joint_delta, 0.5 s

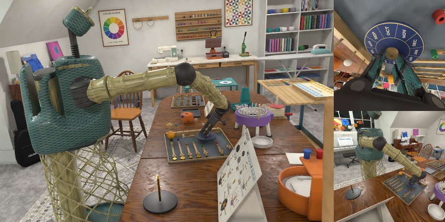R joints 102 22 42 75 -25 -65 59, 785 -90 833, -42 38 -82, -66 -75 -1, 29. Torso joints 678. Base. Camera 133 -1646 1560, 24 92 -32, 96 -27 -8

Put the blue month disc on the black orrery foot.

R576591465638450498471471 B500500500
